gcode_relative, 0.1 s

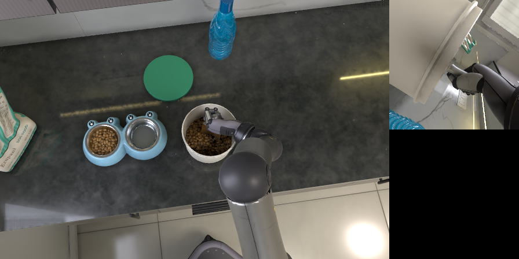R 434 -449 1010, 75 -57 -34, 63 77 9, 0, tips 35 61 83, 19 27 66, 4 33 55, -9 36 55. Camera 267 -147 1936, 17 -23 -96, -80 -60 0

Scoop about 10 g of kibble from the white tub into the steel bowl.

G91 G1 X0.0 Y-6.0 Z-0.8 A4.2 B0.1 C-0.1 S0.2
M100 (thumb) -0.6 0.5 -0.9
